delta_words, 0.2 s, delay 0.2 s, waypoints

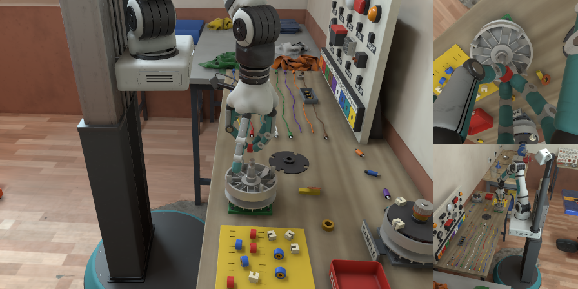R 74 410 698, 1 100 2, 100 -1 -3, 11, tips 0 -13 147, 107 -35 135, 8 11 147, -8 11 147, -102 -33 138. Base. Camera 565, 0 51 86, 100 0 0

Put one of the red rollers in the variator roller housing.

R right 8 down 51 away 23 tipnear 1 ccw 1 tipleft 1 close 11t500504498i500500500m499496498r502497498l501500500 B500500500
